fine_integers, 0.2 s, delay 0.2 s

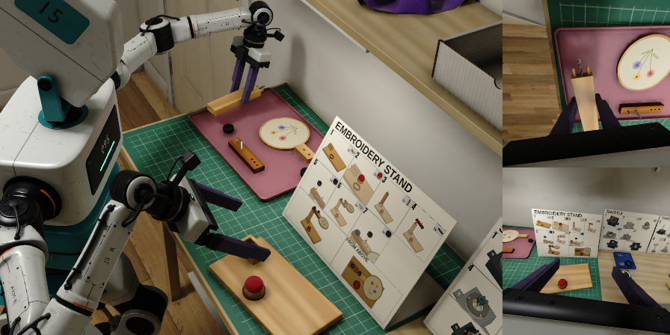R 482 -196 345, 66 38 -64, 50 -86 0, 128. L 338 612 74, -21 -22 -95, 72 -69 0, 43. Base. Camera 621 -1086 1275, -11 75 -65, 99 14 0
48244,-19602,34516,-25718,-6974,-12030,12800,33769,61237,7355,27516,11705,-4310,4336,0,0,0

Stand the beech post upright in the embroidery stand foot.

48243,-19631,34503,-25716,-6975,-12029,12800,33834,61243,8020,27505,11631,-3695,3336,-1,3,3
